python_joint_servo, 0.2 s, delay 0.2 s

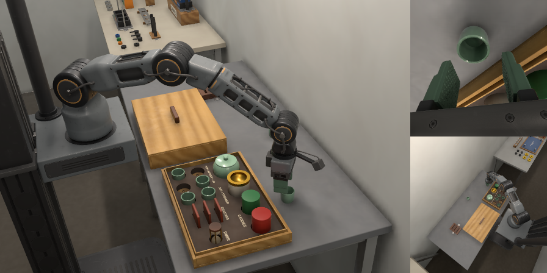R joints 35 69 57 0 54 4, 552 -340 869, 0 0 -100, -62 -78 0, 55. Torso joints 581. Base. Camera 63 -1280 1725, 23 81 -55, 95 -32 -7
arm.servo_j([0.605, 1.201, 0.995, 0.003, 0.950, 0.062])
arm.gripper.move(0.055)
torso.move(0.581)
base.move(0.000, 0.000, 0.000)

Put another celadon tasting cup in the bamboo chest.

arm.servo_j([0.602, 1.265, 0.900, 0.002, 0.979, 0.067])
